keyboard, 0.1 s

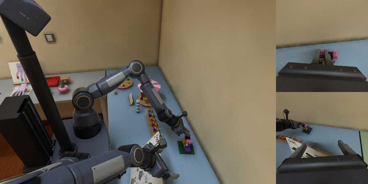R 113 649 374, 64 71 30, 42 0 -91, 110. L 308 866 698, 72 70 -3, -4 0 -100, 14. Base. Camera 987, -1 61 79, 100 1 0

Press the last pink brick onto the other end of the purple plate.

L> x14
